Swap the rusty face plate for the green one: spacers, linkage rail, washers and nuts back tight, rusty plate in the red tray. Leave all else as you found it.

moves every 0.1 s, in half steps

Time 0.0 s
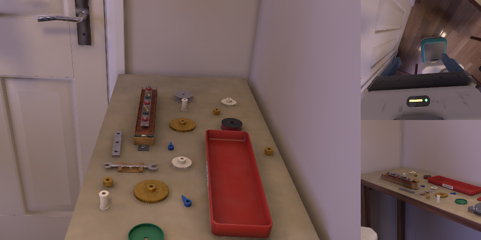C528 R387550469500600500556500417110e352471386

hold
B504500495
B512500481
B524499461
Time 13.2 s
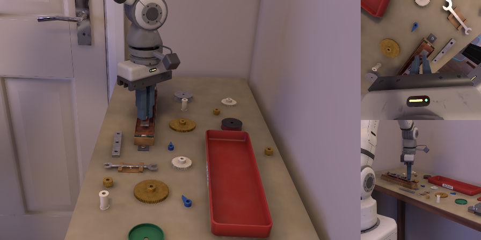C528 R483599440500600500437500422007e419481411

R500498500500376500500
R500498500501376498500
R502498501501376498500
R502498501500378500500
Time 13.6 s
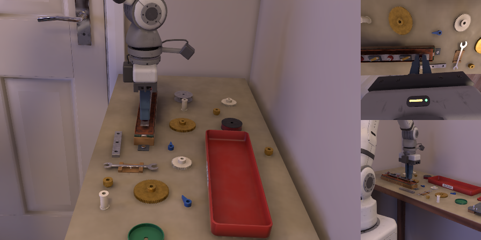C528 R483599440500600500510500401007e419481411

R502498501500378500500
R502498501500376500500
R502498501501376498500
R502500501501376498500
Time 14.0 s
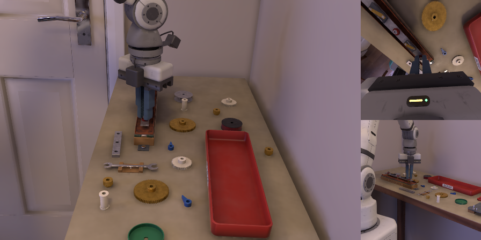C528 R483599440499600500584500445007e419481411

R501500503501376498500
R501500503500376500500
R499498502500376500500
R499498502501378498500
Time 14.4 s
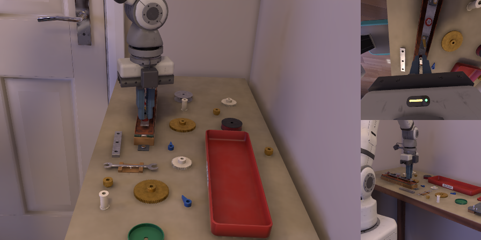C528 R484599440499600500595501531007e419481411

R499498502501378498500
R499498502500376500500
R499500502500376500500
R499498502500376500500
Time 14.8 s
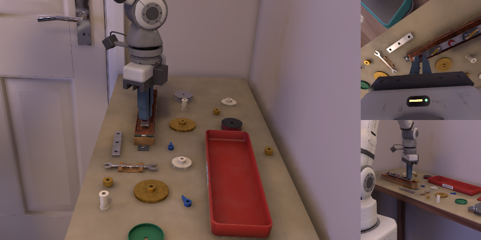C528 R484598440500600500525500597007e419481411

R499498502500384500500
R499498502500426500500
R499500502502472501500
hold
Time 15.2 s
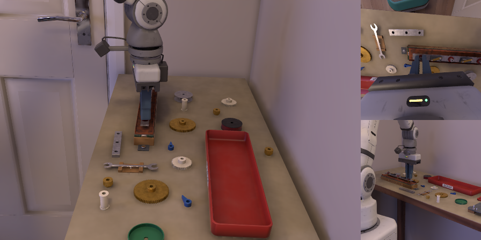C528 R484598440500600500481500598007e419481411

hold
R500500500500506500510
R500500500500516500506
R500500500500538500500
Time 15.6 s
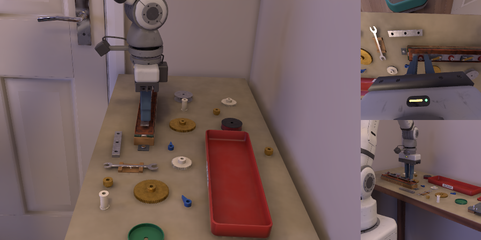C528 R484599440500600500489500599014e419481411

R498498499500564500500
R498498499500592500500
R500500500500612500500
R500500500500620500500
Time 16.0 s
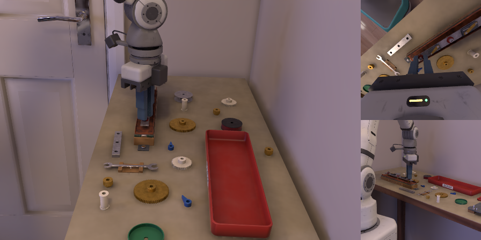C528 R484598440500600500555500584013e419481411

R500500500500624500500
R499500502500624500500
R500500500500624500500
R500500500500624500500
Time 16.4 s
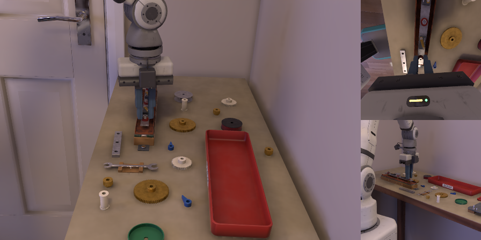C528 R484599440500600500600500510013e419481411

R500498500502624501500
R500498500502624501500
R500500500499624502500
R498500499499624502500
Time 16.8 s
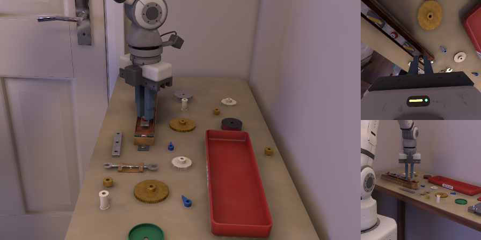C528 R484598440500600500570500428013e419481411

R500500500500624500500
R500500500500624500500
R500500500500622500500
R500500500500622500500
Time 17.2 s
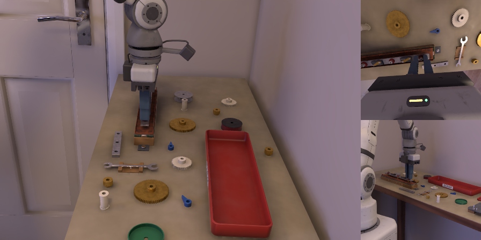C528 R484599440500600500488500401013e419481411

R498498499500624500500
R500500500502624501500
R500500500502624501500
R500500500500624500500
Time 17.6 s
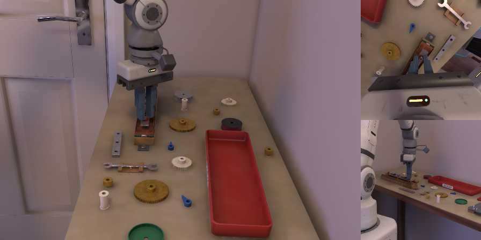C528 R484598440500600500415500447013e419481411

R500498500500624500500
R500500500500624500500
R500500500500616500500
R500500500500574500500
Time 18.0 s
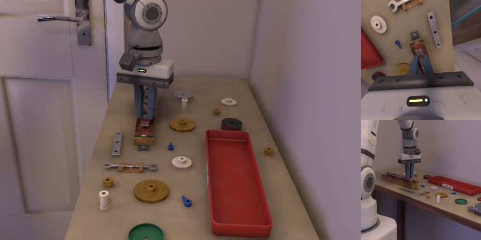C528 R484598440500600500404500528013e419481411

R500498500500528500500
hold
R500500500500500500500
R498500499500498500487
R498500499500494500500
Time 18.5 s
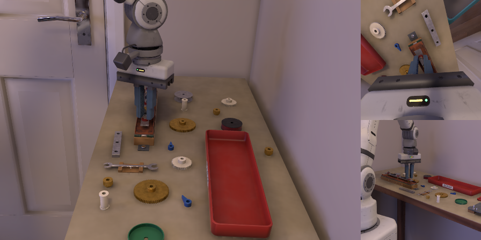C528 R484598440500600500405500533013e419481411

R500500500500486500500
R500500500500462500500
R500500500500438500500
R500500500500410500500
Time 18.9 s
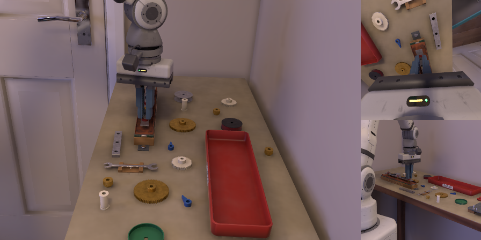C528 R483598440500600500400500507007e419481411

R500500500500388500500
R500500500500378500500
R500500500500376500500
R500500500500376500500
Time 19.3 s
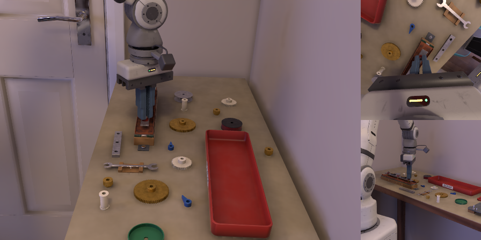C528 R484598440500600500428500431007e419481411

R500500500500376500500
R500500500500376500500
R500500500500376500500
R500500500501378498500
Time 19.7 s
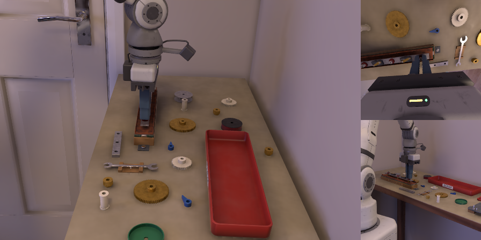C528 R484598440500600500509500400007e419481411

R500500500501378498500
R500500500500376500500
R500500500500376500500
R500500500500376500500
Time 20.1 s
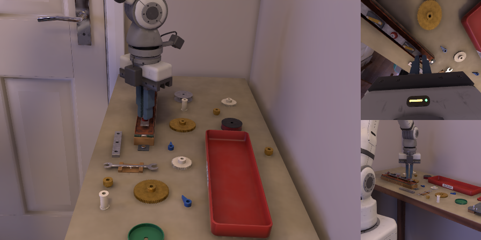C528 R483598440500600500583500445007e419481411

R500500500500376500500
R500500500500376500500
R500500500500376500500
R500500500500376500500
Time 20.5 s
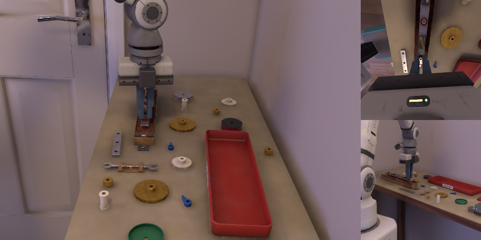C528 R483598440499600500595501530007e419481411

R500500500501376498500
R500500500501376498500
R500500500500376500500
R500500500500376500500
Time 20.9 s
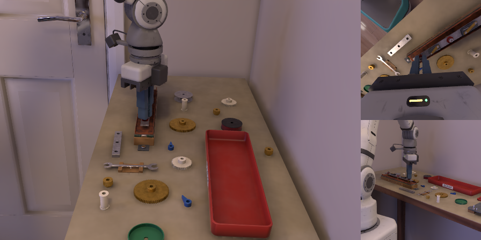C528 R483598440500600500536500593007e419481411

R500500500500384500500
R500500500501426498500
hold
R500500500500496500500
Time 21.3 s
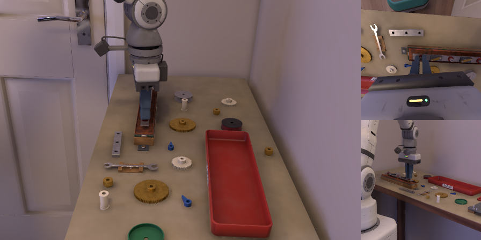C528 R483598440500600500482500598007e419481411

hold
hold
R500500500500506500510
R500500500500516500506
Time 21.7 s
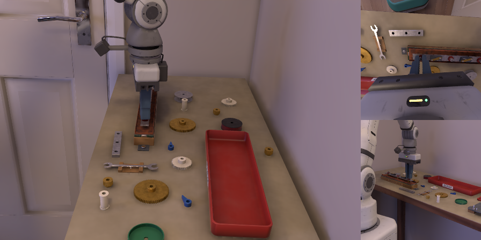C528 R483598440500600500484500599007e419481411

R500500500500538500500
R500500500500562500500
R500498500500590500500
R500498500500610500500
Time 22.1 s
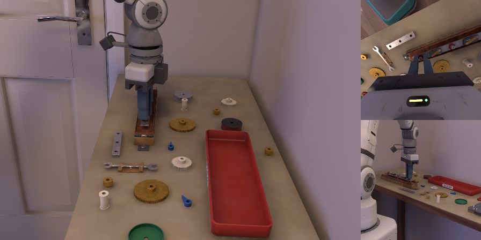C528 R483598440500600500525500597013e419481411

R500500500500622500500
R500500500500624500500
R500500500500624500500
R500500500500624500500
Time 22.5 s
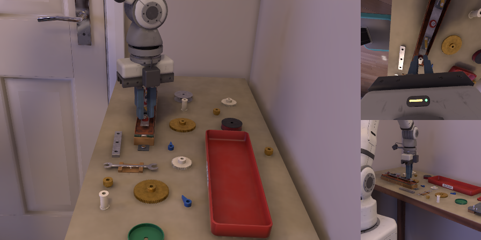C528 R484598440500600500595500531013e419481411

R500500500500624500500
R500500500500624500500
R498500499500624500500
R498500499500624500500
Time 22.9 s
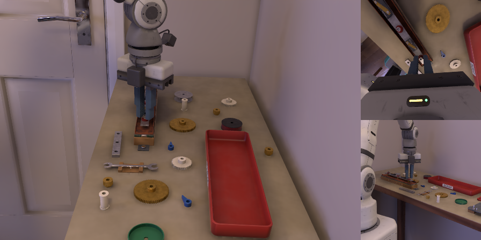C528 R483598440500600500584500445013e419481411

R500498500502624501500
R500498500502624501500
R500500500500624500500
R500500500499622502500
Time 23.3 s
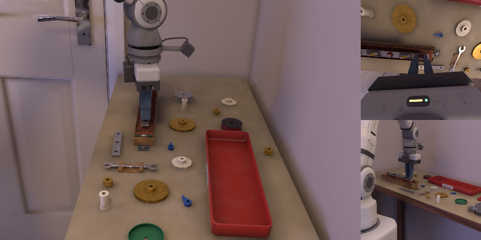C528 R483598440500600500510500400013e418480411

R500500500500622500500
R500500500500624500500
R500500500500624500500
R500500500500624500500
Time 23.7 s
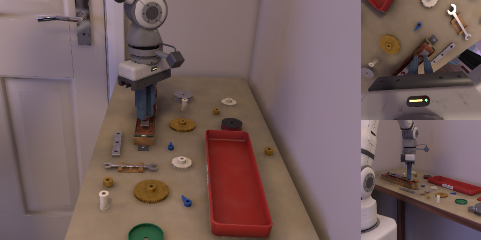C528 R484598440500600500429500430013e419481411

R500500500500624500500
R498498499500624500500
R500498500500624500500
R500500500500616500500
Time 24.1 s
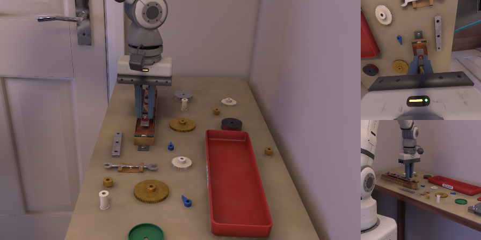C528 R484598440500600500401500511013e419481411

R500500500500574500500
R500500500500528500500
hold
hold
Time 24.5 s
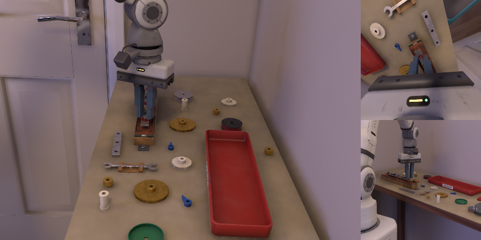C528 R484598440500600500406500533013e419481411

R500500500501494498487
R500500500501484498500
R498498499500462500500
R500498500500438500500
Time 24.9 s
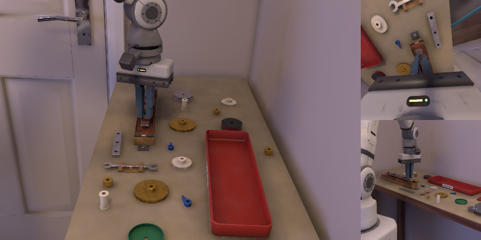C528 R483598440500600500401500514007e418481411

R500498500500410500500
R500498500500390500500
R500498500500378500500
R500498500500376500500
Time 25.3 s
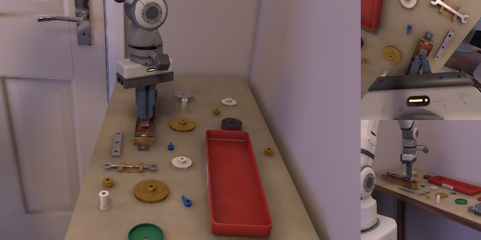C528 R483598440500600500421500439007e419481411

R500498500500376500500
R500498500501376498500
R500498500501376498500
R500498500500376500500
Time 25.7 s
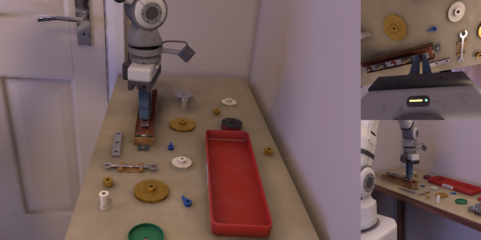C528 R483598440500600500498500400007e419480411

R500498500498376499500
R500498500501376498500
R500496500501376498500
R500496500500376500500
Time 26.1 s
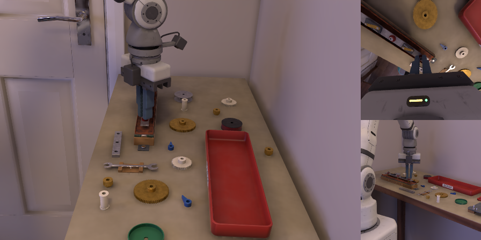C528 R483598440500600500569500428007e418480411

R500496500498376499500
R500496500500376500500
R500496500500376500500
R500496500501378498500
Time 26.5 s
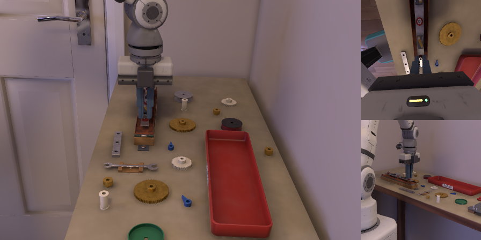C528 R483598440500600500598500520007e419481411

R500496500501378498500
R500496500500376500500
R500496500500376500500
R500496500501376498500
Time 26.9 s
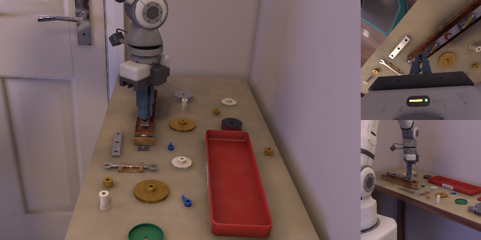C528 R483598440499600500546500589007e419481411

R500496500501376498500
R500496500499384497500
R500496500500426500500
R500496500500472500500
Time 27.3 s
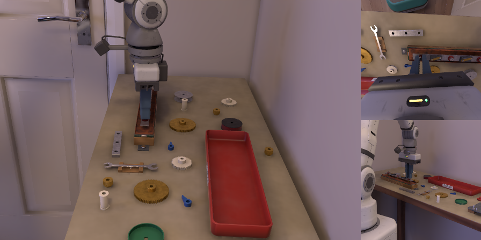C528 R483598440500600500482500598007e418480411

hold
hold
R500496500500506500510
R500496500500514500506
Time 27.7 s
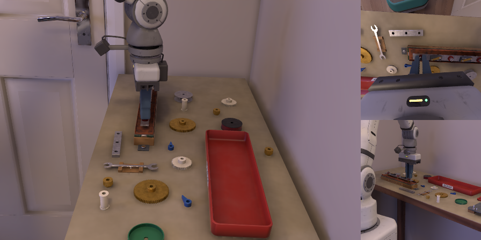C528 R483598440500600500484500599007e419481411

R500496500500536500500
R500496500500562500500
R498500499500592500500
R500500500500612500500
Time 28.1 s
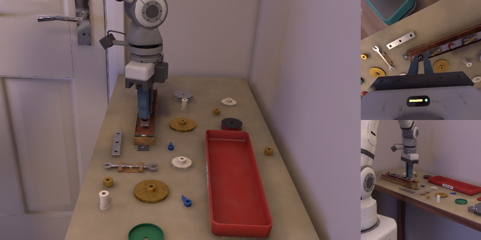C528 R484598440500600500535500594013e418480411

R500500500500622500500
R500500500500624500500
R498502499500624500500
R498500499500624500500
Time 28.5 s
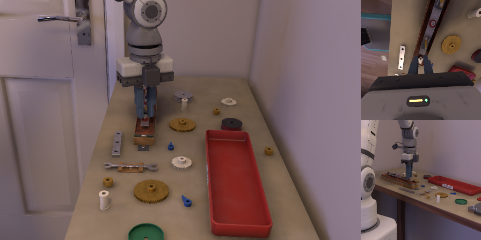C528 R483598440500600500595500531013e418480411

R500500500501624503500
R500500500502624501500
R500500500500624500500
R498500499500622500500
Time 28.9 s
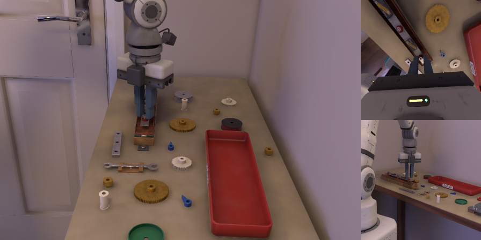C528 R483598440500600500584500445013e418480411

R500500500499622502500
R500500500501624503500
R499500502500624500500
R500500500500624500500
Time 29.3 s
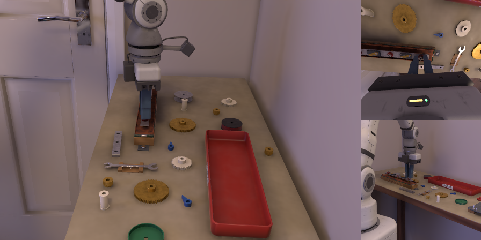C528 R483598440500600500510500401013e418480411

R500500500500624500500
R500500500500624500500
R500500500500624500500
R500500500500624500500
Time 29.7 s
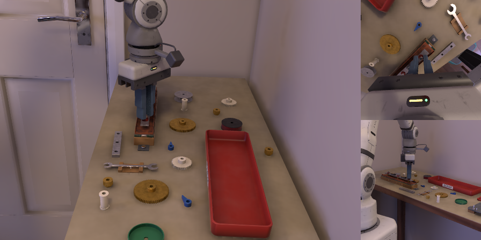C528 R484598440500600500429500430013e418480411

R500500500500624500500
R500500500500624500500
R500498500500624500500
R500500500500616500500
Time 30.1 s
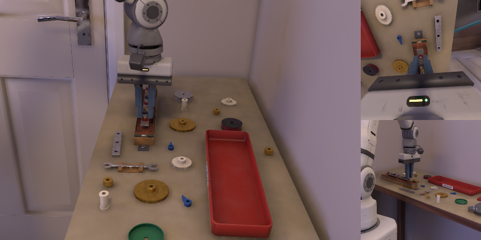C528 R484598440500600500401500511013e419481411

R500500500501574498500
R498500499501528498500
hold
hold
R500500500500500500487
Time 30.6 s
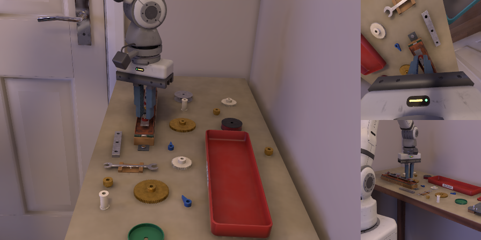C528 R483598440500600500406500533013e418480411

hold
hold
hold
R500500500500492500500
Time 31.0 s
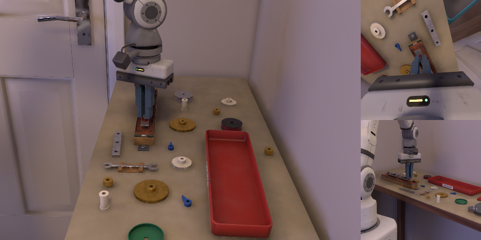C528 R483598440500600500406500533007e418480411

R500500500500452500500
R500500500500408500500
R500498500500384500500
R500498500500380500500
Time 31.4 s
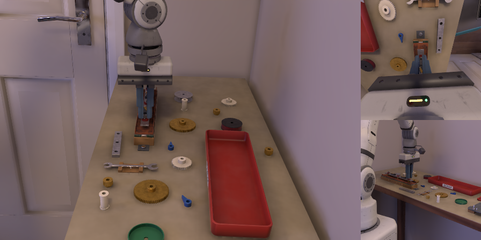C528 R484598440500600500402500479007e418480411

R500498500500380500500
R500498500500378500500
R500498500498378499500
R500498500498380499500
